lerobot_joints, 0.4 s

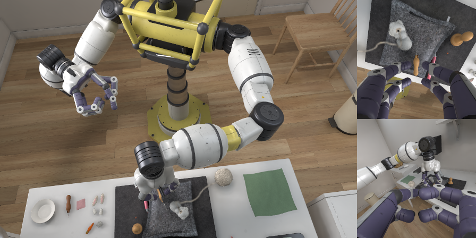R joints 52 21 -18 122 -97 79 -80, 621 -18 349, 23 93 -29, 92 -30 -24, 0, tips 0 0 235, 29 18 173, -29 18 173, -29 -18 173. L joints 96 30 -81 79 -88 101 5, 812 252 114, 1 -1 -100, 71 -70 1, 32, tips 30 29 234, 29 -29 234, -29 -29 234, -29 29 234. Torso joints 445. Camera 1064 487 1218, -47 -22 -85, -37 93 -3
{"right_j1.pos": 51.8, "right_j2.pos": 21.3, "right_j3.pos": -17.9, "right_j4.pos": 122.3, "right_j5.pos": -96.9, "right_j6.pos": 78.7, "right_j7.pos": -80.4, "right_grip.pos": 0, "right_thumb_x.pos": 0.3, "right_thumb_y.pos": -0.3, "right_thumb_z.pos": 235.0, "right_index_x.pos": 29.5, "right_index_y.pos": 17.8, "right_index_z.pos": 173.1, "right_middle_x.pos": -29.5, "right_middle_y.pos": 17.9, "right_middle_z.pos": 173.3, "right_ring_x.pos": -29.5, "right_ring_y.pos": -17.9, "right_ring_z.pos": 173.5, "left_j1.pos": 95.6, "left_j2.pos": 30.2, "left_j3.pos": -81.4, "left_j4.pos": 78.8, "left_j5.pos": -87.9, "left_j6.pos": 100.7, "left_j7.pos": 4.6, "left_grip.pos": 16, "left_thumb_x.pos": 29.6, "left_thumb_y.pos": 28.8, "left_thumb_z.pos": 234.4, "left_index_x.pos": 29.5, "left_index_y.pos": -28.9, "left_index_z.pos": 234.4, "left_middle_x.pos": -29.5, "left_middle_y.pos": -29.1, "left_middle_z.pos": 234.3, "left_ring_x.pos": -29.5, "left_ring_y.pos": 28.9, "left_ring_z.pos": 234.4, "t1.pos": 445.0}

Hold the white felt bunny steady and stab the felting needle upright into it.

{"right_j1.pos": 51.8, "right_j2.pos": 21.4, "right_j3.pos": -17.9, "right_j4.pos": 122.4, "right_j5.pos": -96.9, "right_j6.pos": 78.7, "right_j7.pos": -80.4, "right_grip.pos": 0, "right_thumb_x.pos": 0.3, "right_thumb_y.pos": -0.3, "right_thumb_z.pos": 235.0, "right_index_x.pos": 29.5, "right_index_y.pos": 18.3, "right_index_z.pos": 173.6, "right_middle_x.pos": -29.5, "right_middle_y.pos": 17.7, "right_middle_z.pos": 173.5, "right_ring_x.pos": -29.5, "right_ring_y.pos": -17.7, "right_ring_z.pos": 173.4, "left_j1.pos": 94.1, "left_j2.pos": 30.1, "left_j3.pos": -82.2, "left_j4.pos": 79.4, "left_j5.pos": -88.9, "left_j6.pos": 99.7, "left_j7.pos": 4.6, "left_grip.pos": 16, "left_thumb_x.pos": 29.6, "left_thumb_y.pos": 29.0, "left_thumb_z.pos": 234.4, "left_index_x.pos": 29.5, "left_index_y.pos": -29.7, "left_index_z.pos": 234.4, "left_middle_x.pos": -29.5, "left_middle_y.pos": -29.4, "left_middle_z.pos": 234.3, "left_ring_x.pos": -29.5, "left_ring_y.pos": 29.2, "left_ring_z.pos": 234.4, "t1.pos": 445.0}
